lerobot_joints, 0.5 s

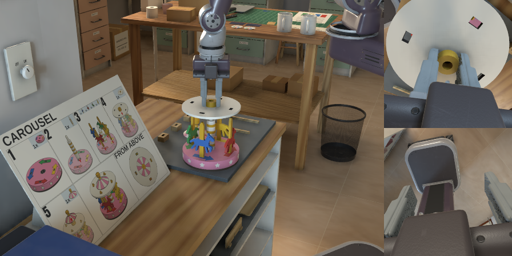R joints -6 14 32 125 0 9 6, 311 -160 988, 0 0 -100, 0 -100 0, 94. L joints 65 29 35 96 0 20 84, 215 514 946, 0 0 -100, 53 85 0, 27. Torso joints 812. Base. Camera -824 1118 1422, 80 -42 -42, -47 -88 -1
{"right_j1.pos": -6.4, "right_j2.pos": 14.1, "right_j3.pos": 32.3, "right_j4.pos": 125.1, "right_j5.pos": 0.0, "right_j6.pos": 8.6, "right_j7.pos": 6.3, "right_grip.pos": 100, "left_j1.pos": 64.5, "left_j2.pos": 29.0, "left_j3.pos": 35.1, "left_j4.pos": 96.0, "left_j5.pos": -0.1, "left_j6.pos": 20.0, "left_j7.pos": 83.6, "left_grip.pos": 29, "t1.pos": 812.0, "forward.pos": 0.0, "left.pos": 0.0, "turn_left.pos": 0.0}

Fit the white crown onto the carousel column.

{"right_j1.pos": -6.4, "right_j2.pos": 14.1, "right_j3.pos": 32.3, "right_j4.pos": 125.1, "right_j5.pos": 0.0, "right_j6.pos": 8.6, "right_j7.pos": 6.4, "right_grip.pos": 100, "left_j1.pos": 64.6, "left_j2.pos": 32.8, "left_j3.pos": 36.5, "left_j4.pos": 93.8, "left_j5.pos": 0.5, "left_j6.pos": 16.8, "left_j7.pos": 82.9, "left_grip.pos": 0, "t1.pos": 812.1, "forward.pos": 0.0, "left.pos": 0.0, "turn_left.pos": 0.0}
